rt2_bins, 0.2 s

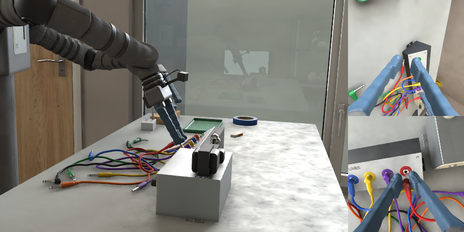R 626 -385 102, 43 -15 -89, -34 -94 -1, 12. L 660 46 138, 53 -53 -66, 47 -47 75, 19. Camera 477 -1558 388, 11 98 -18, 99 -11 2

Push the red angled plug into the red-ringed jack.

0 132 126 122 128 128 128 255 128 128 128 128 128 128 216
